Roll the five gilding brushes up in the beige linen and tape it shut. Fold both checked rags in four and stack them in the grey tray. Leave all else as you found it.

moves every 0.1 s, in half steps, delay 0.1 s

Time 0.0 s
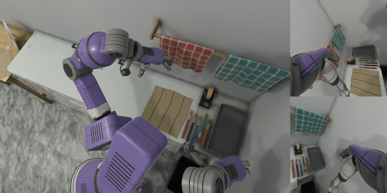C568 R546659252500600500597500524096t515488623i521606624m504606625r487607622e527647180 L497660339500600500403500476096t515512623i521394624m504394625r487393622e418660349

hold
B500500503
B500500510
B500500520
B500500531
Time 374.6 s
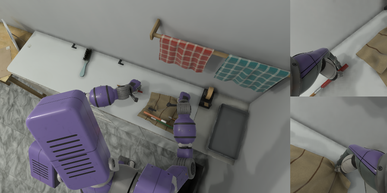C568 R533785351487599506541500591000t515541625i520551626m504551625r488547622e527743251 L464784372499600501458500409005t515463624i521443625m504443625r488445621e383721327

R500502500
hold
hold
hold
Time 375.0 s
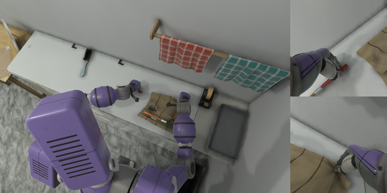C568 R533785351487599505541500591000t515541625i520551626m504551625r488547622e527743251 L464784372499600501459500409005t515463624i521443625m504443625r488445621e383722327

hold
L500502500
L500504500
L502506500
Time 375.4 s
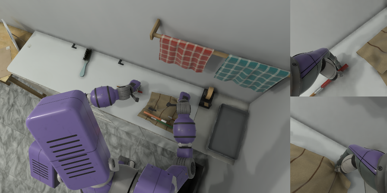C568 R533785351487599505541500591000t515541625i520551626m504551625r488547622e527743251 L464785372499600501459500409005t515463624i521443625m504443625r488445621e383722327

L500506500
L500506500
L500506500
L500508500e503496504
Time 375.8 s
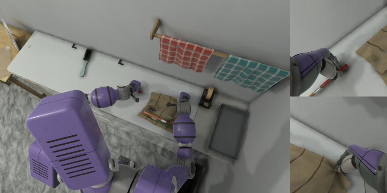C568 R533785351487599505541500591000t515541625i520551626m504551625r488547622e527743251 L464786372499600501459500409005t515463624i521443625m504443625r488445621e383722327

L500508500
L500506502
L500506500
L500504500
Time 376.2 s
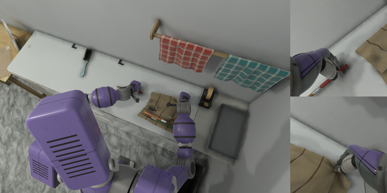C568 R533785351487599505541500591000t515541625i520551626m504551625r488547622e527743251 L464788372498600501459500409005t516463624i521443625m504443625r488445621e384722327

Lt502486495r500503499
L500500500
hold
hold
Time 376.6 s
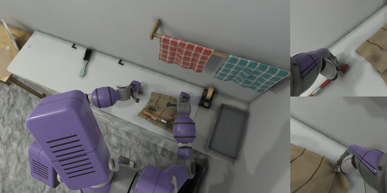C568 R533785351487599505541500591000t515541625i520551626m504551625r488547622e527743251 L464788372498600501459500409005t516463624i521443625m504444625r488446621e384722327

hold
hold
hold
hold
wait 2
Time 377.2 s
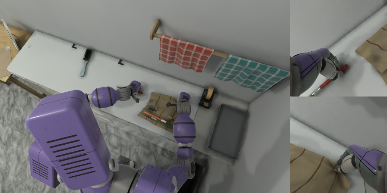C568 R533785351487599505541500591000t515541625i520551626m504551625r488547622e527743251 L464788372498600501459500409005t516463624i521443625m504444624r488446621e384722327

hold
hold
hold
hold
hold
Lt500486495
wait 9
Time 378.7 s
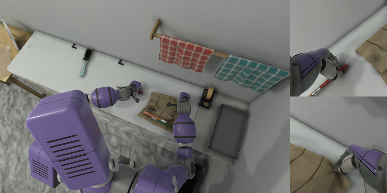C568 R533785351487599505541500591000t515541625i520551626m504551625r488547622e527743251 L464788372498600501459500409005t516463624i521443625m504444624r488446621e384722327

hold
hold
hold
hold
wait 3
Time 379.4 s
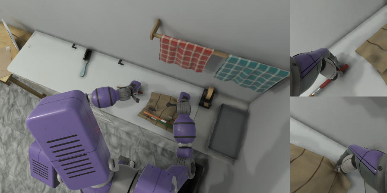C568 R533785351487599505541500591000t515541625i520551626m504551625r488547622e527743251 L464788372498600501459500409005t516463624i521443625m504444624r488446621e384722327

hold
Lt500488496m500502500
Rt502516494i500492497m500498499r500503500 Lt500494499i500504499m500501500r500501499
Rt501502498i501503500m500507500r499511501 Lt500501500i500499500m500499500r500499500
Rt500489499i501514501m500513500r500516501
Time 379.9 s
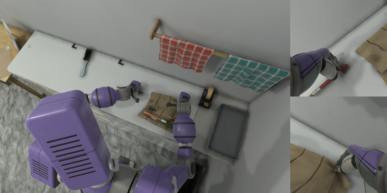C568 R533785351487599505541500591000t515541625i521552626m504551625r488549622e527743251 L464788372498600501459500409006t516464625i521442625m504444625r488446620e384722327

Rt500485500i500512499m500513500r500516500 Lt500502500i500498500m500498500r500498500
Ri500513499m500510500 Lt500502500i500498500m500497500r500497500
Rt500493500i500506499r500505499 Lt500504500i500496500m500496500r500496500
Ri500503500 Lt500511500i500491500m500490500r500490501
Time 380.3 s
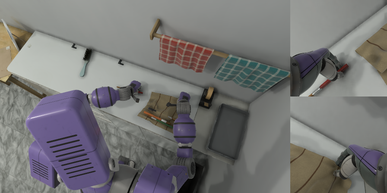C568 R533785351487599505541500591023t515528625i521566625m504565625r487566622e527743251 L464788372499600501459500409011t516466624i521439625m504441625r488443620e384722327

Lt499514499i500491500m500490500r500489501
Lt499513499r500490501
Lt499507499r500494500
Lt500500501
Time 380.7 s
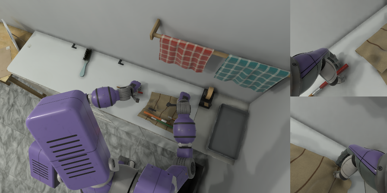C568 R533785351487599505541500591025t515527624i521567625m504567625r487567621e527743251 L464788372499600501459500409034t515480624i521431625m504430625r488431622e384722327

Lt500497501
hold
Lt500497500
L500500500
R500498500 Lt500498500
L500498500
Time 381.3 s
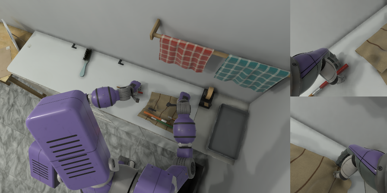C568 R533785351487599505541500591025t515527624i521567625m504567625r487567621e527743251 L464788372498600501459500409032t515477624i521430625m504430625r487429621e384722327

hold
hold
R500488500 L500488500500498500500
R500476500 L500474498500498498500t500501500
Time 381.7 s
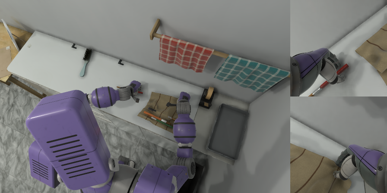C568 R533785351487599505541501591025t515527624i521567625m504567625r487567621e527742251 L464787372498600501459500409031t515476624i521430625m504430625r487429621e384722327

R502466498502500500500 L503458495
R501464494 L508454486500500498500
R499468484504500501500 L517458471502500498500
R498478474 L525468459504500497500
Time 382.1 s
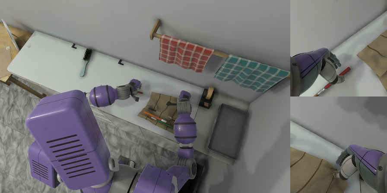C568 R533778351487599506541500591025t515527624i521567625m504567625r487567621e528742251 L465779370500600501460501408032t515477624i521430625m504430625r487429621e382720328

R495486468502500502500 L530476452504500497500
R497488468502500502500 L530480450
R497492468504500501500 L530488450502500500500e520508501
R494498467 L532496450504502499500
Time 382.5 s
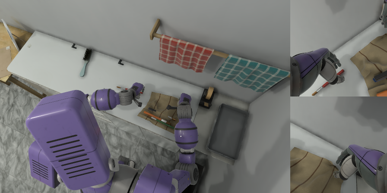C568 R532774344486599510541497591025t515527624i521567625m504567625r487567621e530743242 L472773359502600504460504408032t515477624i521430625m504430625r487429621e386722328

R494502465502500500500 L534500449504502499500
R494506467504500499500 L534502451502502500500
R492512465 L534504451502504500500
R492514467502498500500 L533508454504504497500
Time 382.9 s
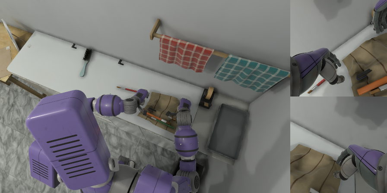C568 R531775336487598512541494591025t515527624i521567625m504567625r487567621e530745233 L479773349502600506458507409032t515477624i521430625m504430625r487429621e392726326

R493514471 L528510463
R497512480502500500500 L520508474
R498508490 L510504486500502500500e510500500
hold
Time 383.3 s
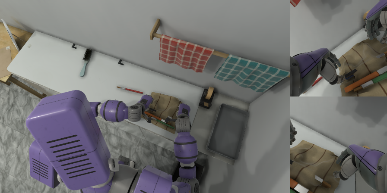C568 R529778331487598514540493591025t515527624i521567625m504567625r487567621e529745227 L485775341504600508457508410032t515477624i521430625m504430625r487429621e397729324

L498500502500500500500
hold
Rt500503500i500498500m500498500r500498500 Lt500497500i500502500m500502500r500502500
R498502498498500500500t500504499m500499500 L502504500t500495500i500505500m500504500r500505500
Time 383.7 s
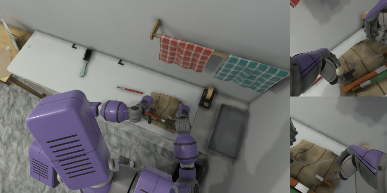C568 R529778331487598514540493591025t515527624i521567625m504566625r487567621e529745227 L485775341504600508457509410031t515477624i521430625m504430625r488430621e396729324

R496506499t501509498i500496499m500498500 L502508500t500495500
R494510499498500498500t500501500i500499500m500501500 L502512500498502500500t500499500i500501500m500501500r500504500
R494514499t500505499i500497499m500499499 L502514500496502503500t500495499i500502499m500501500
R491514497496500499500t499496501i500500501m500499500 L504518499496502503500t500498500i500501500
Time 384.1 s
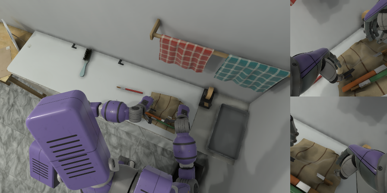C568 R528780330488598512540494591017t515532623i521564625m504565625r487565621e528746228 L485777341503600506456507410023t515472624i521434625m504433625r488435621e397729324

R491514497496500499500t500501500i500499500 L504518499496502501500t500497499i500502500
R494514499496500499500t501506498i500496499m500498500 L502516500496500501500t501493498i500504499m500502499
R496514499496500499500t500498501i500501500m500500501 L502516500496500503500t500501500i500501500m500501500
R498514498496500499500 L502518500496502503500t500499500
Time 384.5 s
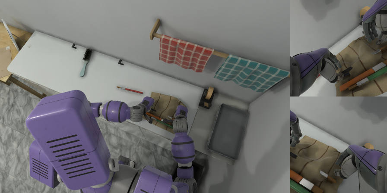C568 R527783330489599509540497591012t516535623i521561624m504564625r487565621e527746228 L486781341502600503455504411015t516467623i521438624m504435624r488435621e398730323

R498514498496500501500i500503501 L502518500t500495499i500502500m500501500
R498512500 L502518500498502500500t501488497i499506498m500503499
R498512500496500503500 L502516500496500501500t500504501i500499500m500500501
R500510498 L500514500496500503500t499508502i500496501
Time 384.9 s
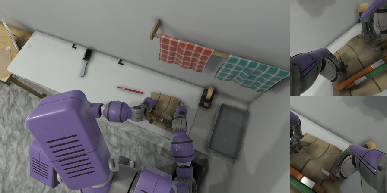C568 R526785329488599507540499591020t515530625i521564625m504565626r487565621e527747229 L486784341501600502454502411009t516462622i521440624m504437624r488435621e398731323

R500506500498500500500 L500510500t499510503
R500504500 Lt500504501
Lt500501500
hold
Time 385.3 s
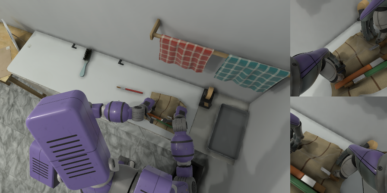C568 R526787329487599505540500591020t515530625i521564625m504565626r487565621e526747230 L486786341500600500454500411021t515471625i521436625m504435626r488435621e399731322

hold
hold
Rt500502500i500499500m500498500
Rt500506500i500495500m500494500r500496500
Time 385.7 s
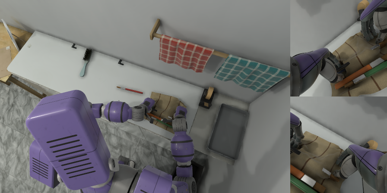C568 R526787329487599505540500591020t515530625i521564625m504565626r487565621e526747229 L486786341500600500454500411021t515471624i521436625m504435626r488435621e399731322

Ri500495500
R500502500t500506500i500495500m500494500r500495500
R500506500t500505500i500494500m500494500r500495500
R500508500t500505500i500495500m500494500
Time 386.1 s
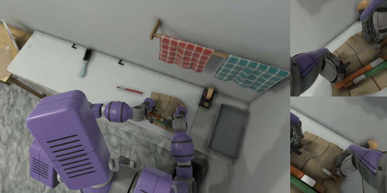C568 R526787329487599505540500591007t515536625i521559626m504558626r487560621e526747229 L486786341500600500454500411021t515471624i521436625m504435626r488435621e399731322

R498508500t500505500i500494500m500494500r500495500
R498510500t500506500i500494500m500495500r500495500
Rt500506499i500494499m500496500r500495500
Rt500506499i500493498m500497501r500495500
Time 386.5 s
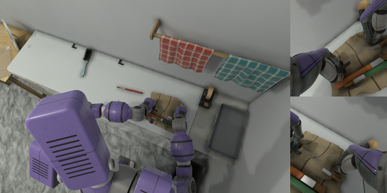C568 R526787330488599506540500591000t515541625i521552626m504548625r487554621e526747230 L486786341500600500454500411021t515471624i521436625m504435626r488435621e399731322

Rt500505498i499495498m500501500r500493500
Rt501511496i499493497m500500499
Rt502517494i499490496m500498499
L500500502
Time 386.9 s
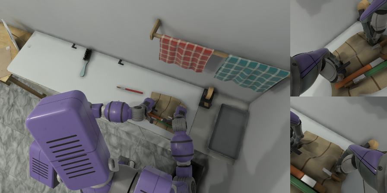C568 R526788329488599505540500591000t515542625i521551626m504548624r487547622e526747230 L486786341500600500454500411021t515471624i521436625m504435626r488435621e399731322

hold
R500508498t501515494
hold
hold
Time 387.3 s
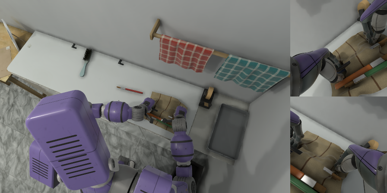C568 R526788330488599505540500591000t515545624i523552626m504546624r487546621e526747230 L486786341500600500454500411021t515471624i521436625m504435626r488435621e399731322

hold
hold
R500508498
hold
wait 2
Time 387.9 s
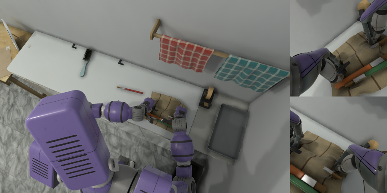C568 R526788330488599505540500591000t515545624i523552626m504546624r487546621e526747230 L486786341500600500454500411021t515471624i521436625m504435626r488435621e399731322

hold
Lt500499500m500501500
Lt500495500i500505500m500506500r500504500
hold
Lt500495500i500505500m500506500r500505500
Lt500496500i500505500m500506499r500505500
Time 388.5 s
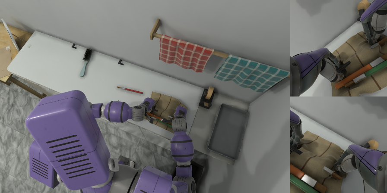C568 R526788330488599505540500591000t515545624i523552626m504546624r487546621e526747230 L486786341500600500454500411012t515467624i521440625m504441626r488439621e399731322

Lt500496500i500505500m500506499r500505500
Lt500501500i500505500m500501500r500505500
Lt500497499i500502499m500501499r500506500
Lt501489497i500505498m500504498r500506500
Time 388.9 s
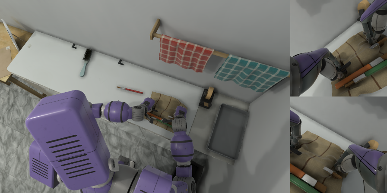C568 R526788330488599505540500591000t515545624i523552626m504546624r487546621e526747230 L486786341500600500454500411008t515467625i521444626m504444626r487445622e399731322

Lt501482495i499508497m500506498
Lt502480493i499510496
Lm500506497
Li499511496m500507497r500501500
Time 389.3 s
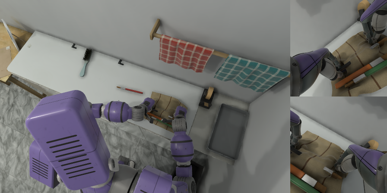C568 R526788330488599505540500591000t515545624i523552626m504546624r487546621e526747230 L486786341500600500454500411005t515464624i521444626m504444626r487450622e399731322

hold
hold
hold
R500510498
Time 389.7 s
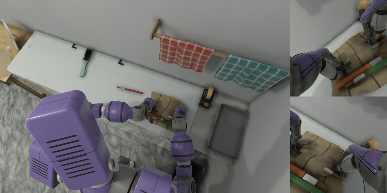C568 R526788330488599505540500591000t515545624i523552626m504546624r487546621e526747230 L486786341500600500454500411004t515463624i520443626m503444626r487451622e399731322

hold
R500508498 L498500500
L494500503
L491500506
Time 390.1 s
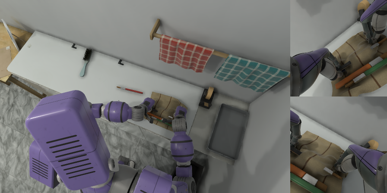C568 R526788330488599505540500591000t515545624i523552626m504546624r487546621e526747230 L486786341500600500454500411004t515463624i520443626m503444626r487451622e399731322

L489504506t501486495i500510496
L491504506
L489504506e489492506
L489504504
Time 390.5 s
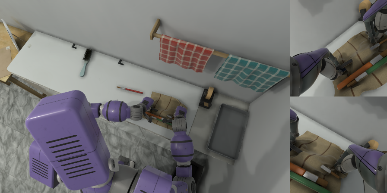C568 R526788330488599505540500591000t515545624i523552626m504546624r487546621e526747230 L484785342500600501454501411000t516459623i521446625m504446625r487451622e397731323

L489504504
R500510498 L489504506
L487504506
R500508498 L487504506
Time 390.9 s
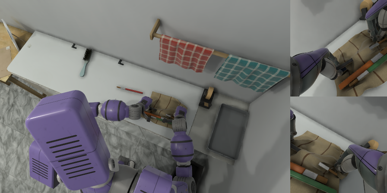C568 R526788330488599506540500591000t515545624i523552626m504546624r487546621e526747230 L482785343500600501454501411000t516459623i521446625m504446625r487451622e394729323

L487502506
L489502506
L489502506
L490502504
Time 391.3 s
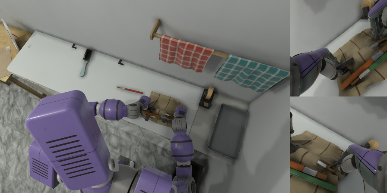C568 R526788330488599505540500591000t515545624i523552626m504546624r487546621e526747230 L480785344500600500454500411000t516459623i521446625m504446625r487451622e392729324

L494502503t500486495
hold
hold
R500510498
